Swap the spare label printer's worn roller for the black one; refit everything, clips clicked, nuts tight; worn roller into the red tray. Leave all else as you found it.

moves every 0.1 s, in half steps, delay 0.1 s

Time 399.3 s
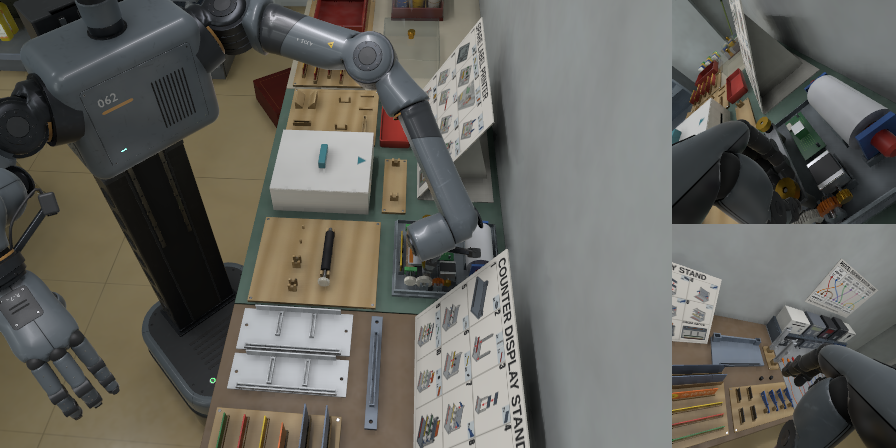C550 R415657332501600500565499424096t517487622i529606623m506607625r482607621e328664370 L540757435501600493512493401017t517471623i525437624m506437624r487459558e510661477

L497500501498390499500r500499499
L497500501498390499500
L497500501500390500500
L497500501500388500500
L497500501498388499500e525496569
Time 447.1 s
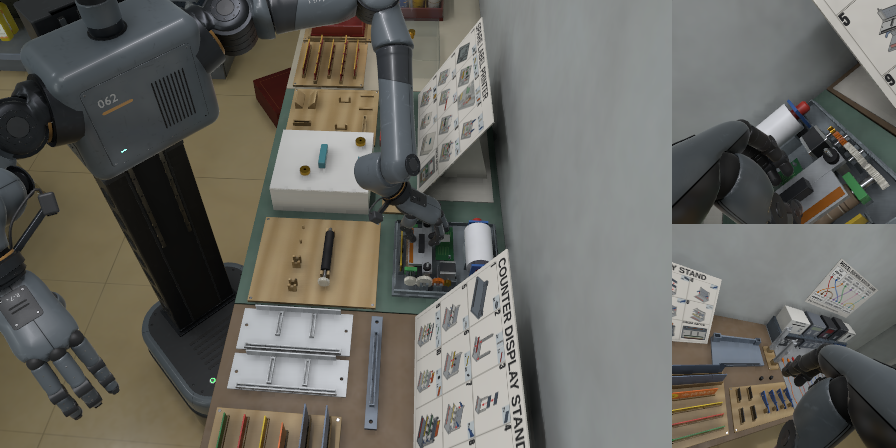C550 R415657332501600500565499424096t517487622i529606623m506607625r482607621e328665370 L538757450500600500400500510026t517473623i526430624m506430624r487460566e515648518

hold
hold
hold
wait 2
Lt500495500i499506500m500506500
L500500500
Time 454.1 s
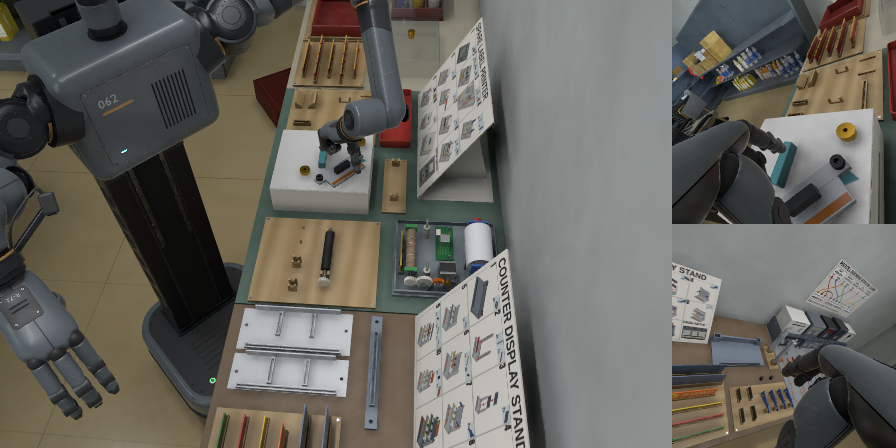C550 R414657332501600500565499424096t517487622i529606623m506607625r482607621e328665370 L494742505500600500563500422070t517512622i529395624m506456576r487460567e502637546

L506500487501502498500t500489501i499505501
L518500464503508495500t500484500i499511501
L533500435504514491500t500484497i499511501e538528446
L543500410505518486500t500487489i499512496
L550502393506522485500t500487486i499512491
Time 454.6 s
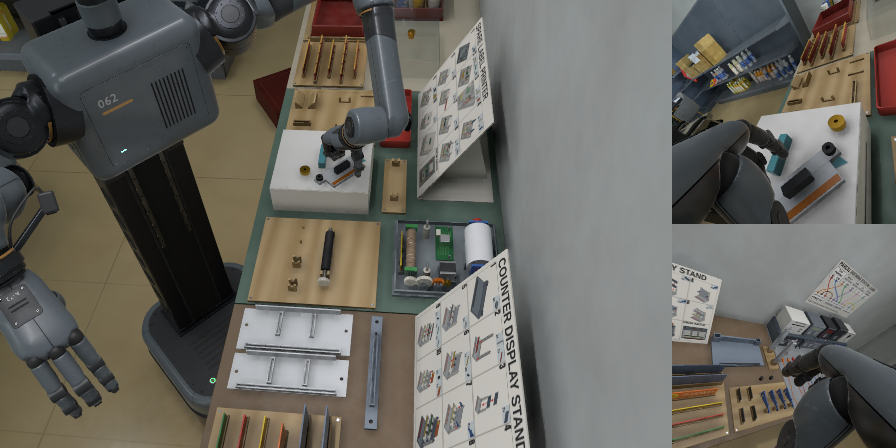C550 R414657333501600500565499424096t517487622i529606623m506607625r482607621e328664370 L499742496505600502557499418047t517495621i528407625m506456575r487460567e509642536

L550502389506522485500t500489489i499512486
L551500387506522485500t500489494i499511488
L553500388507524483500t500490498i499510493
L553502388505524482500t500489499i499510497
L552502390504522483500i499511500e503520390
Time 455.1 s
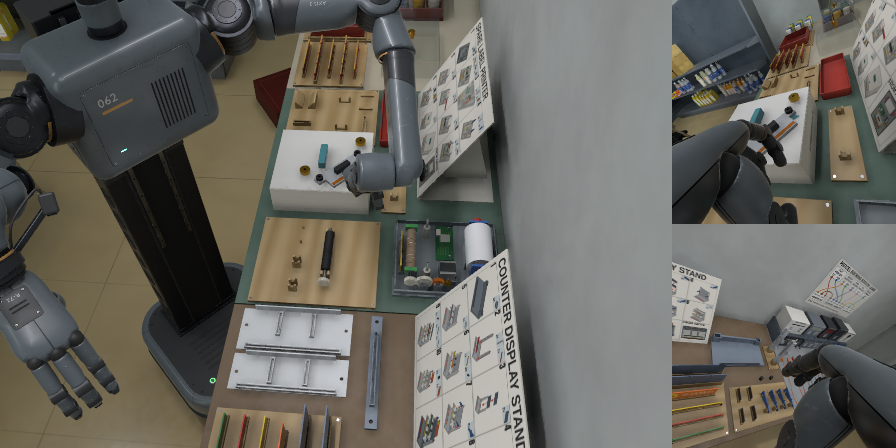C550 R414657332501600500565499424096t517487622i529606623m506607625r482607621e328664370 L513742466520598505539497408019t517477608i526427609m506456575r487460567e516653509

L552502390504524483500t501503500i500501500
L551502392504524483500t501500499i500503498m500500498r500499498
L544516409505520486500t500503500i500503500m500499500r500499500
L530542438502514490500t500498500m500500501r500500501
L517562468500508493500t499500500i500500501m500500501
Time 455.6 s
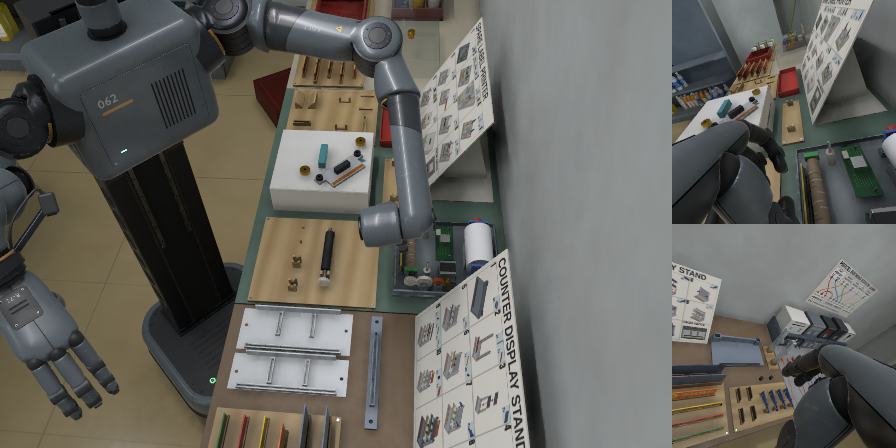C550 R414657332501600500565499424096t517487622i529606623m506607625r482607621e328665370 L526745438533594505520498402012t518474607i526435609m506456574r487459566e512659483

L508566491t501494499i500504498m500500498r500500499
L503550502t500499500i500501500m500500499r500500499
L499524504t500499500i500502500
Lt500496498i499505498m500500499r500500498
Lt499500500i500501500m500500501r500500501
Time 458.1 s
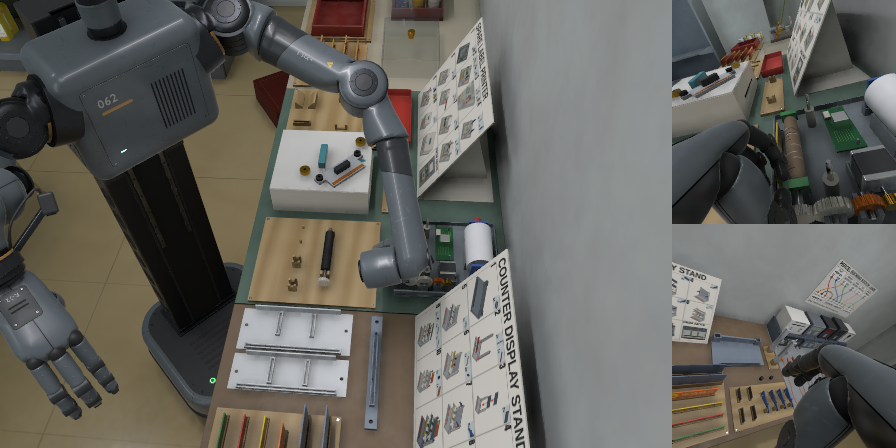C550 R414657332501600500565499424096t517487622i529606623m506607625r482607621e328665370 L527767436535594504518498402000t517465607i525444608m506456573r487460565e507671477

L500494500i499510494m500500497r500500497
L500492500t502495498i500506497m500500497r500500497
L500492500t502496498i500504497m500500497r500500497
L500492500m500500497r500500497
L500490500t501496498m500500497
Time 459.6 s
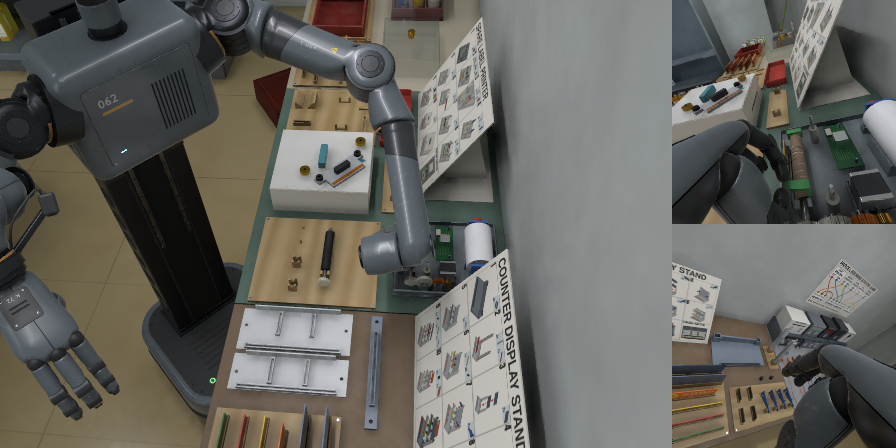C550 R414657332501600500565499424096t517487622i529606623m506607625r482607621e328665370 L527752437535594506522498403000t517465607i525444609m506455564r486457557e511663481

L487460525500436500500t502495498i500506497
L485488543500410500500t502494498
L477502565502400501500i500507497
L470502586502398501500t502493497
L464502601500402500500
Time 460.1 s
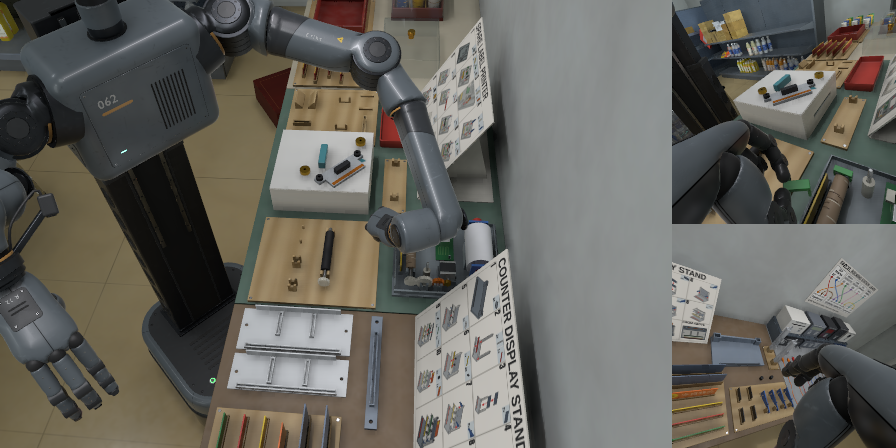C550 R415657332501600500565499424096t517487622i529606623m506607625r482607621e328665370 L521747451521594528584498446000t517465607i525445609m506455564r486457557e514665495

L458500610500408500500
L456500613499418502500t502494497
L456500613499426502500
L457500611500432500500
L459504605500440500500
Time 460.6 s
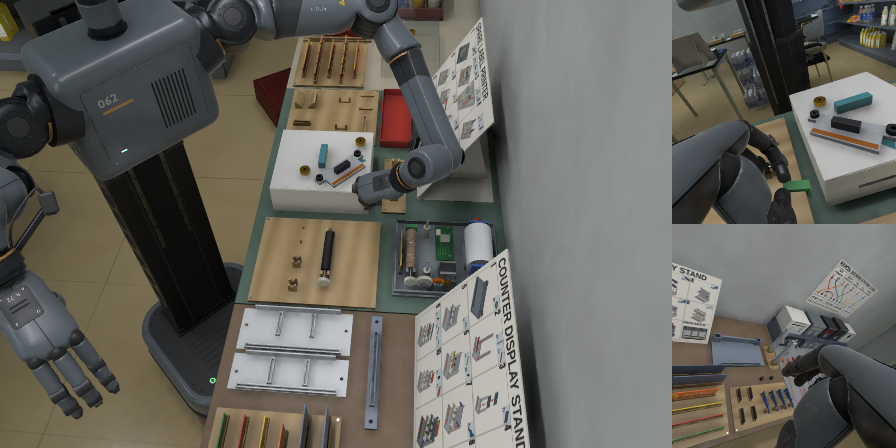C550 R415657332501600500565499424096t517487622i529606623m506607625r482607621e328665370 L509747480497594535599497517000t517465607i525445609m506455564r486457557e511656532

L470522574499458502500
L483540542499478502500
L494542515501492503500
L501532503t502496498i500504497
L500516500t501497499i500503498m500500501r500500501
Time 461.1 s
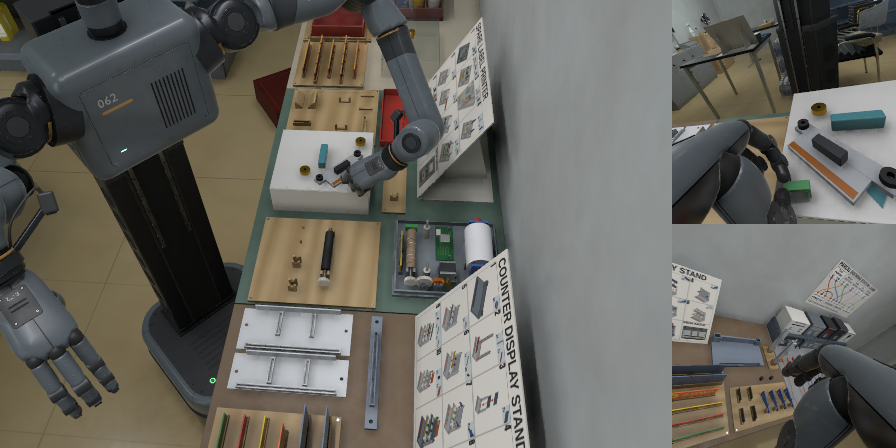C550 R415657332501600500565499424096t517487622i529606623m506607625r482607621e328665370 L505754491489593534593498537000t517465607i525445609m506455564r486457557e508654540

Lt501498499m500501502r500501502
Lt501496499
Li500504498
Lt501496499i500503498
Lt500499500i500501500
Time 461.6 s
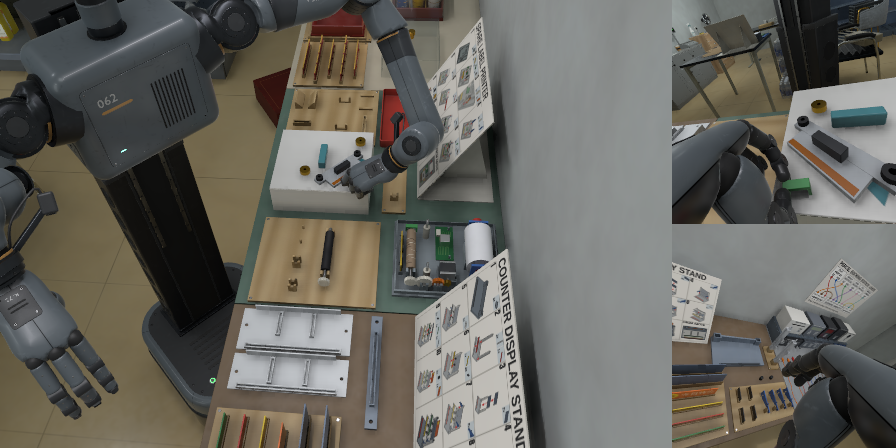C550 R414657332501600500565499424096t517487622i529606623m506607625r482607621e328665370 L505755491489594533593498536000t517466607i525445609m506456566r487458559e508654539

L500500500t500501500i500499500
Lt500502500i500499500
Lt500502500i500498500
Lt500503500i500497500
Lt500506500i501493500m500500501r500500501
L500500500i501492500m500500505r500501504
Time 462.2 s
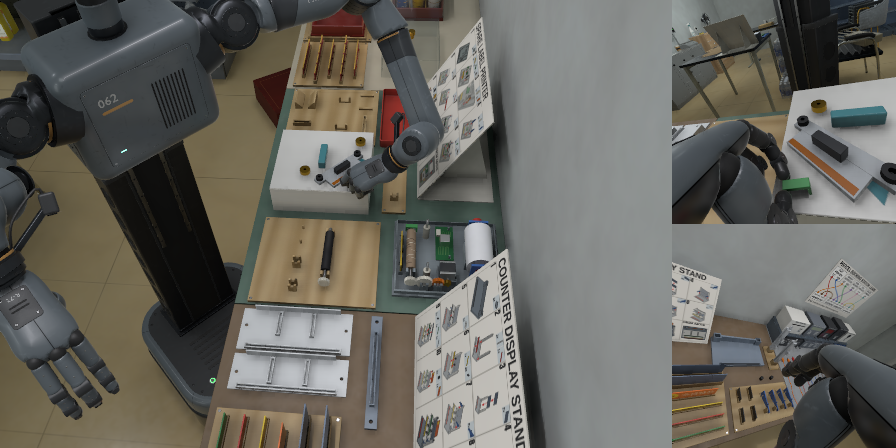C550 R414657332501600500565499424096t517487622i529606623m506607625r482607621e328665370 L505755491489594533593498536005t517470607i525440609m506456566r487458559e508654540

Lm500500506r500501505
Lm500500506r500501505
Lt500500501m500500504r500500504
Lm500500503r500500503
hold
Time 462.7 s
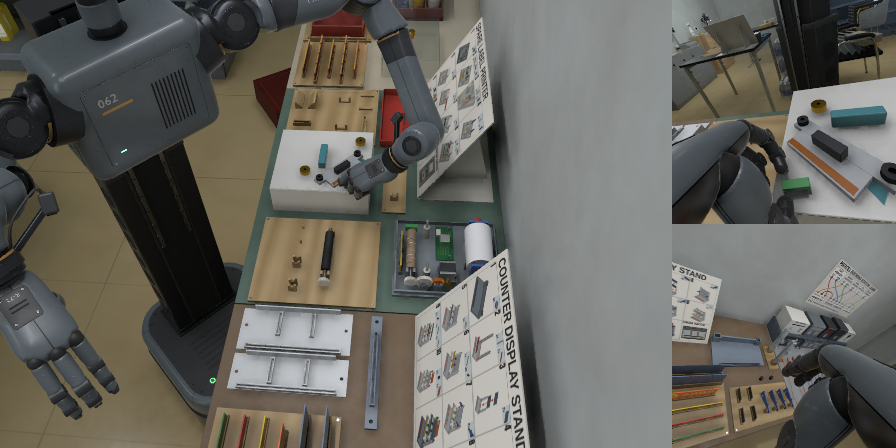C550 R414657332501600500565499424096t517487622i529606623m506607625r482607621e328665370 L505755491489594533593498536011t517473608i526434609m506456574r487460566e508654540

L500496500t501498500i500502500
L500476500t501498499i500502499
L502454497498502499500t500498500i500502500
L516444484498520499500t500499499
L532450468500542500500t500497499i500503499m500500498r500500498e517498465
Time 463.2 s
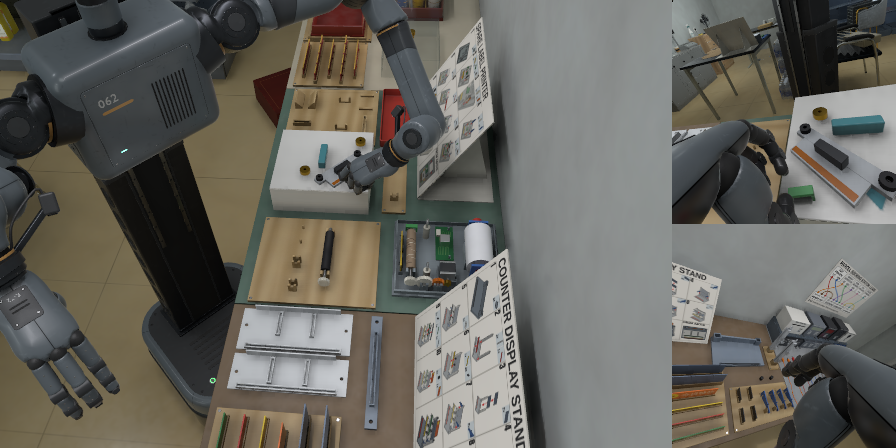C550 R414657333501600500565499424096t517487622i529606623m506607625r482607621e328665370 L506747490491594533595498531008t517471607i525436609m506456575r487460567e507650540

L551470448502570501500t500501500i500501500m500500501r500501500e534526426
L562492436502590501500t500501501i500500501m500500501r500500501
L562500436503600499500m500500501
L556498444501602498500i500499500
L545500456501602498500
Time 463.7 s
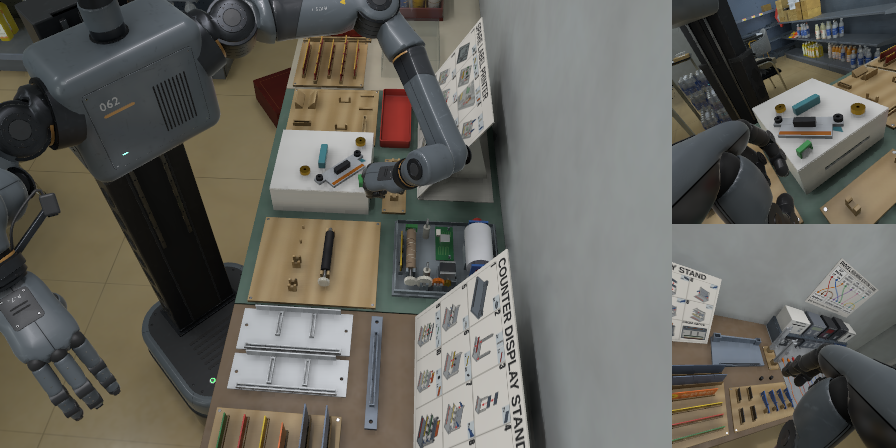C550 R415657332501600500565499424096t517487622i529606623m506607625r482607621e329665369 L522743475517594529589498454008t517471608i525437609m506456575r487460567e515658519

L538500463501602498500
L532500471501600498500
L525508478501594498500
L516532487500570500500
L506554495500540500500
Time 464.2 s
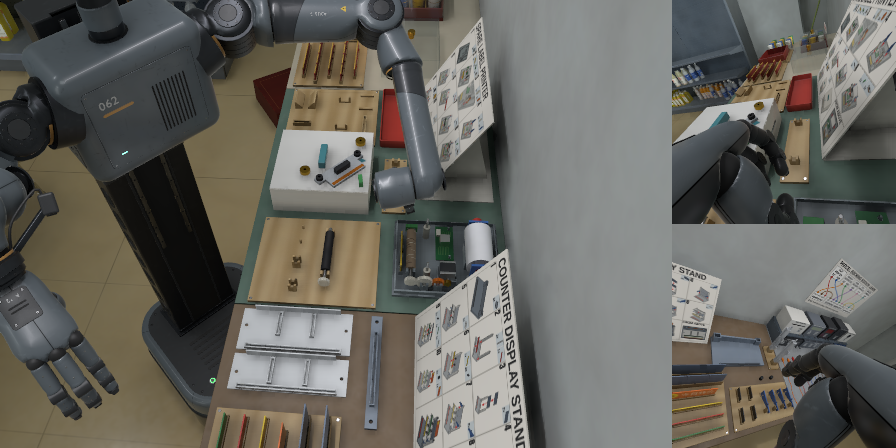C550 R414657332501600500565499424096t517487622i529606623m506607625r482607621e329665369 L530746467534594507526498403008t517471608i525437609m506456575r487460567e516656511

L501564498500518500500
L503556499
L500534500
L499512502
hold
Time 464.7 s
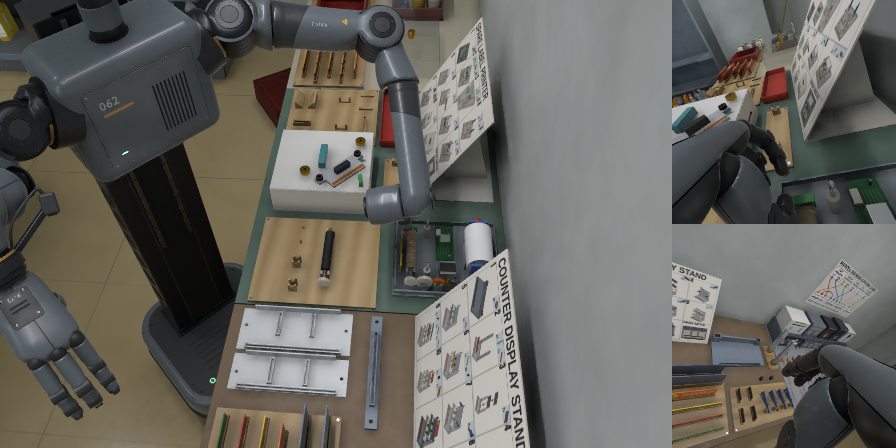C550 R415657332501600500565499424096t517487622i529606623m506607625r482607621e329665369 L530757467534594504518498402008t517471608i525437609m506456575r487460567e515662508

hold
Re495492504 L500522500e497506486
L503546499
L501548498501500498500
L500536500
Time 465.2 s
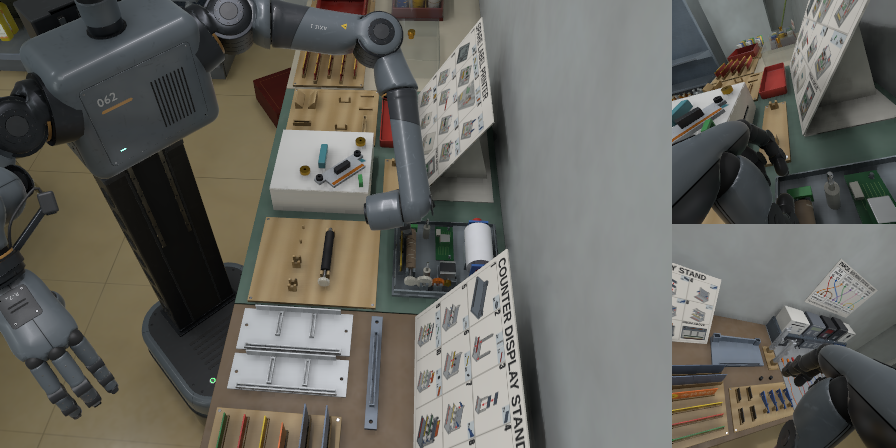C550 R414657332501600500565499424096t517487622i529606623m506607625r482607621e328664370 L531764467535594504518498402008t517471608i525437609m506456575r487460567e514665504

L500518500498500499500
hold
hold
hold
hold
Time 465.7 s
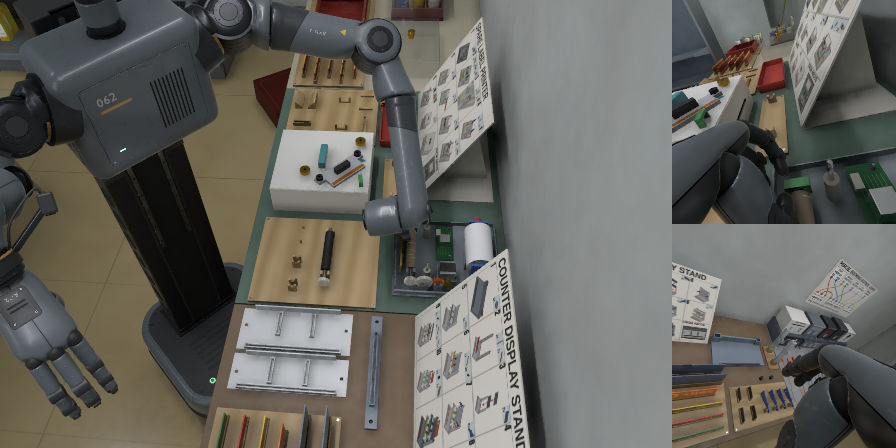C550 R414657332501600500565499424096t517487622i529606623m506607625r482607621e328664370 L530766467535594504518497402008t518471607i525437609m506456575r487460567e514667504

Lt500496500i500505500
hold
Li500505500
Lt500498501i500505500
Li500505500
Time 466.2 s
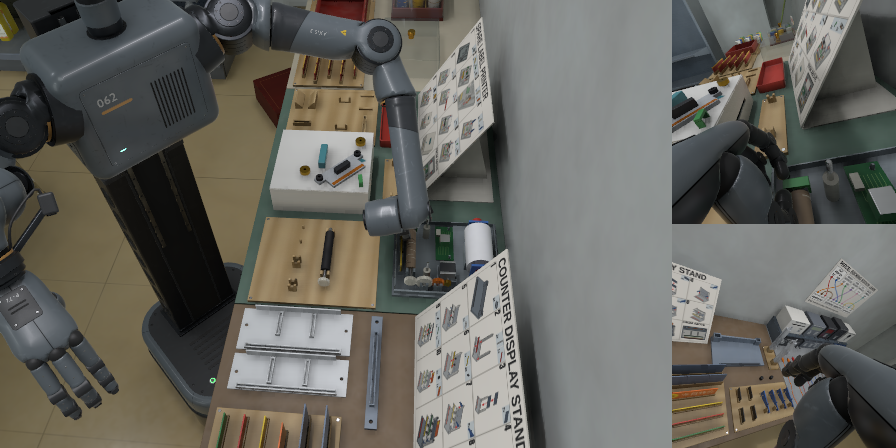C550 R414657332501600500565499424096t517487622i529606623m506607625r482607621e328664370 L530766467535594504518497402001t517467607i525442609m506456575r487460567e514667504

Lt500498501i500499500
Lt501499499i500502498
Lt501494497i499507496m500500497r500500497
Lt502490495i499513493
Lt502488494i499513492m500500497r500500497
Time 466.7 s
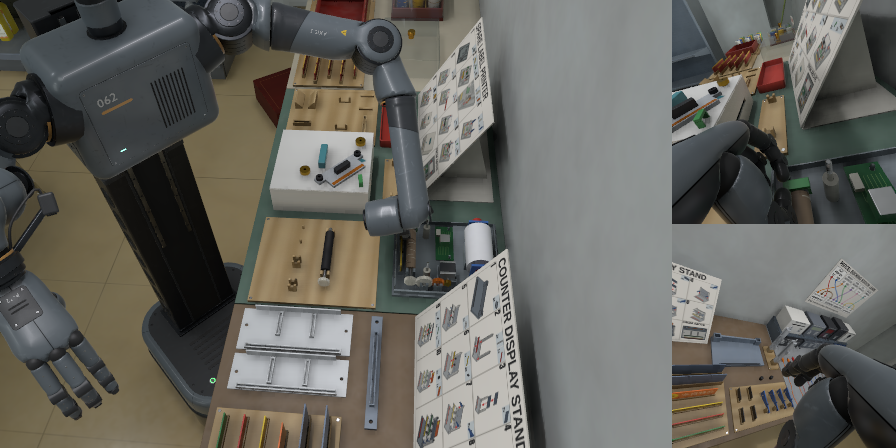C550 R414657332501600500565499424096t517487622i529606623m506607625r482607621e328664370 L530767467535594504518497402000t517465607i525444608m506456573r487460565e514667504

L500500500t502487494i499513492m500500497r500500497
L500496500t502491496i499510495m500500497r500500497
L500494500t501495498i499506497m500500497r500500497
L501492498m500500497r500500497
L501492498m500500497
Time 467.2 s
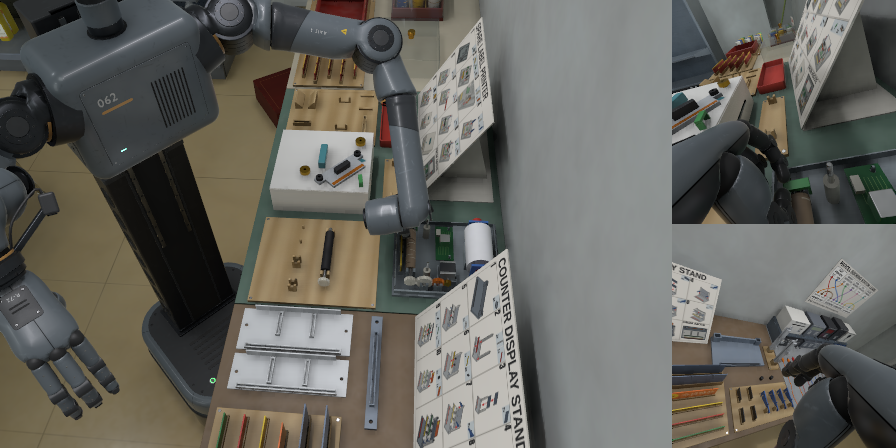C550 R415657332501600500565499424096t517487622i529606623m506607625r482607621e328664370 L530766467535594504518497402000t517465607i525445609m506456568r487459560e514666504

L501490498m500500497r500499497
L500486500
L500476500m500500497
L499478502m500499498r500499499
L499488502
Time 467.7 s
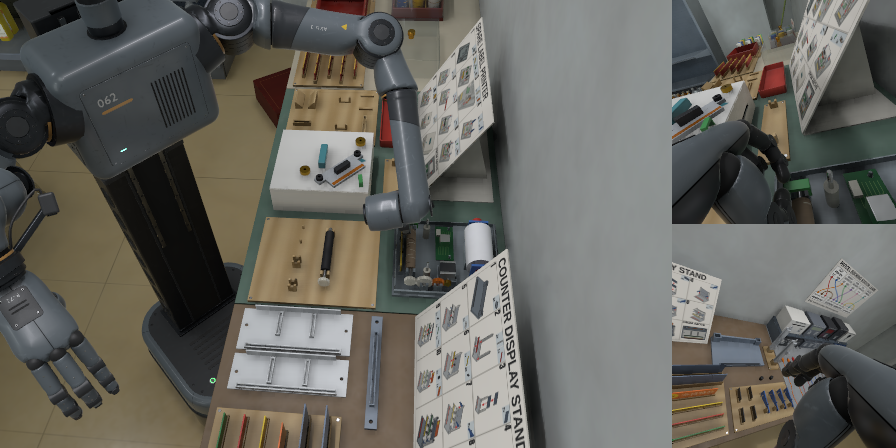C550 R414657332501600500565499424096t517487622i529606623m506607625r482607621e328664370 L531761467535594504518497402000t517465607i525445609m506456564r487458557e515663506

hold
hold
hold
L500474500i500505497
L497446501t502496499i500504498
L479434510500492500500t502497499
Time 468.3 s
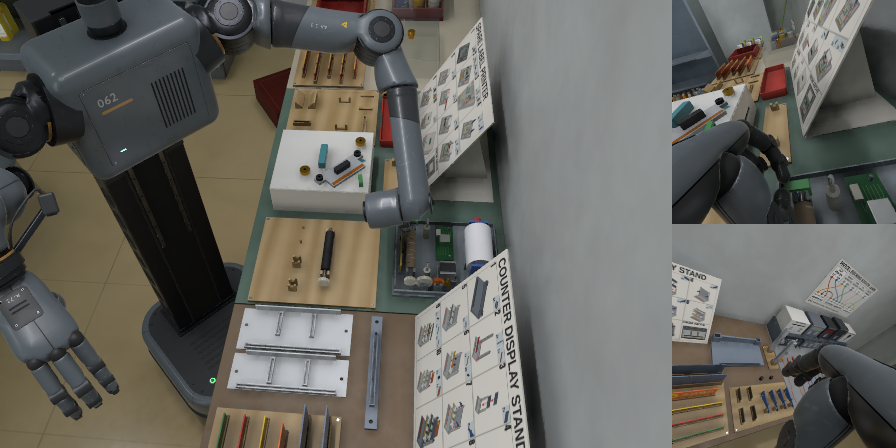C550 R415657332501600500565499424096t517487622i529606623m506607625r482607621e328664370 L531757466535594504518497402000t517465607i525445609m506455563r486458557e515660508

L454440521500480500500
L426464534500468500500t501496498
L400488545502460501500i500505497
L387500551502456501500t501495498
L384502551502454501500
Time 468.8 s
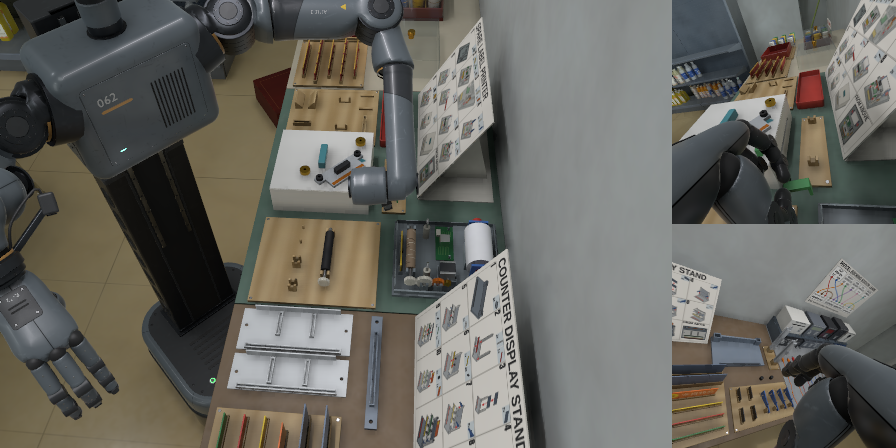C550 R414657332501600500565499424096t517487622i529606623m506607625r482607621e328664370 L512747475533594512542497409000t517466607i525445609m506455563r486458557e515657517

L386502552500456500500t501494497i499506496
L385502554500458500500
L384502551502458501500i499507497
L384502551501458503500
L386500552501460503500e491498535
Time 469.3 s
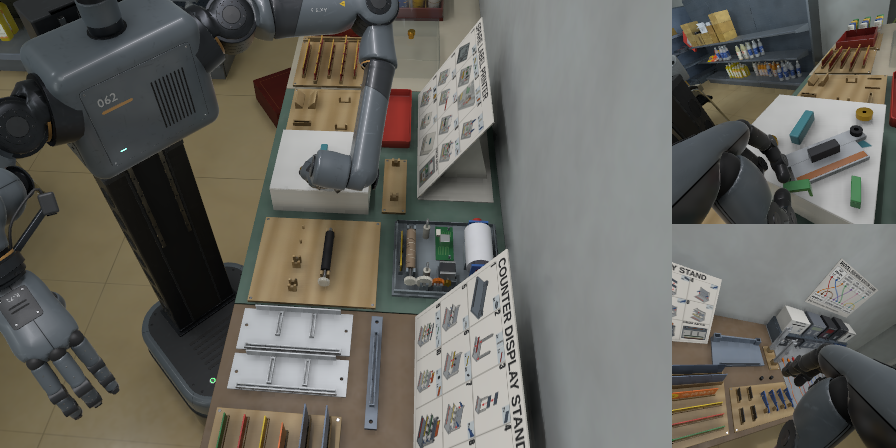C550 R414657332501600500565499424096t517487622i529606623m506607625r482607621e328664370 L481747489527593524573497432000t517466607i525445609m506455563r486458557e513658526

L390504550501462503500e491500528
L421522537499472502500
L452538523499484502500
L479540510
L493532503502498501500
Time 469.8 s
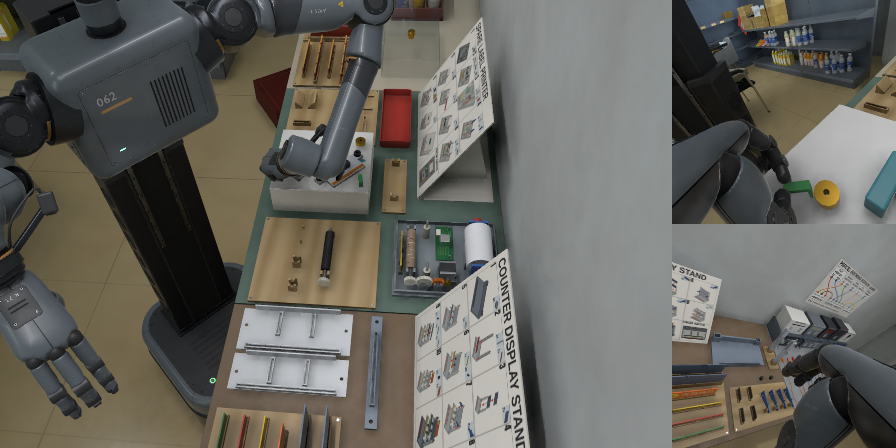C550 R414657333501600500565499424096t517487622i529606623m506607625r482607621e328664370 L460752499520594529587497451000t516466607i525446609m506455563r486458557e511662529

L500518500t502494498i500505497
Lt502495499i500504498
Lt502494498i500505497
hold
Lt501495499i500504498
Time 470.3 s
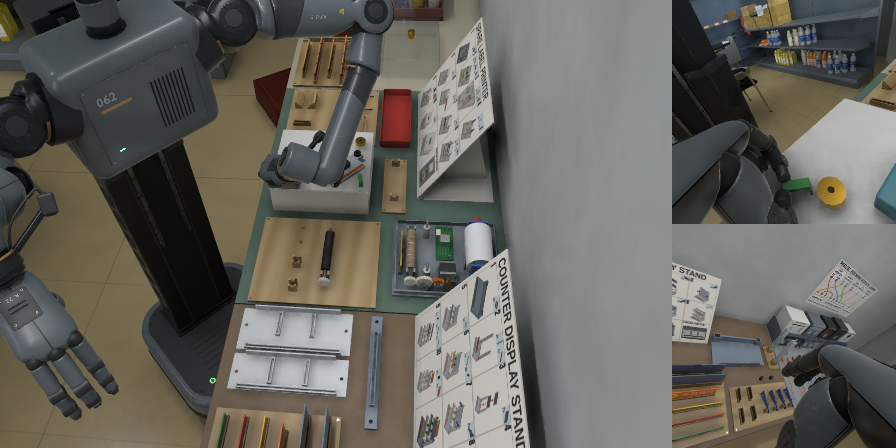C550 R414657332501600500565499424096t517487622i529606623m506607625r482607621e328664370 L460755499519593530588497452000t517466607i525446609m506455563r486458557e511663529

L502502501t500498500i500502500
Lt500501500i500499500
Lt500502500
L502502501t500502500i500498500
Lt500503500i500497500
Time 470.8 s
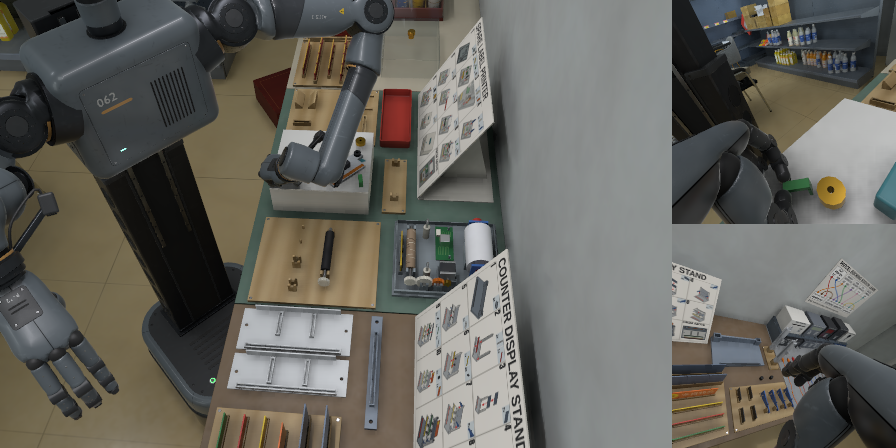C550 R414657332501600500565499424096t517487622i529606623m506607625r482607621e328664370 L460755499519593530588497452002t517468607i525444609m506455563r486458557e511663529

Lt500506500i501493500m500500502r500501501
Lt500506501i501491500m500501505r500501505
Lt501503501m500502507r500502506
Lt500500501m500501507r500501506
Lt500499500m500500506r500501505
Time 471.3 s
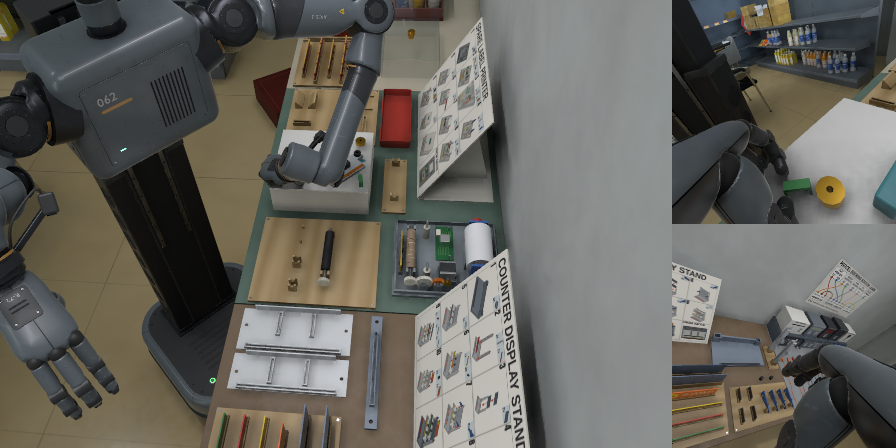C550 R414657332501600500565499424096t517487622i529606623m506607625r482607621e328664370 L460755499519593530588497452011t517474608i526435609m506457570r487460562e511663529

hold
Lr500500502
L500498500m500500501
L500486500
L500472500
